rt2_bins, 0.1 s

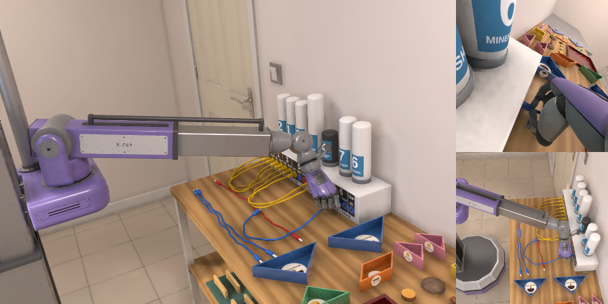R 771 -363 30, 19 11 -98, -11 -99 -13, 0, tips 15 40 105, 20 55 103, 7 33 73, -8 29 68, -17 31 60. Base. Camera -7 -1365 767, 38 85 -38, 89 -44 -11

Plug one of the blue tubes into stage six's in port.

0 127 128 128 128 127 129 246 128 124 129 128 131 129 128 128 128 128 128 128 128 128 128 128 128 128
